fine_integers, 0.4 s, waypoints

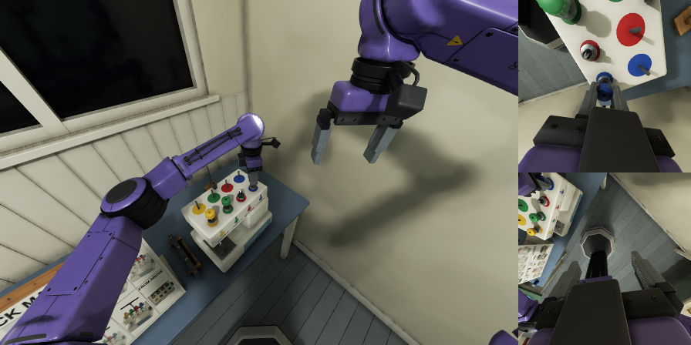R 388 -170 1268, 0 0 -100, 0 -100 0, 94. L 588 8 1009, 0 0 -100, 98 22 0, 28. Base. Camera 132 -2 1465, 73 -2 -68, -3 -100 0
38797,-16958,126765,-31401,-15,-31,9400,58828,836,100897,-19638,-24514,13,2771,0,0,0

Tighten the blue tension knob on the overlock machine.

38902,-16966,126725,-31402,-13,-22,9400,58943,824,100781,-19616,-24530,13,3971,3,-3,-2
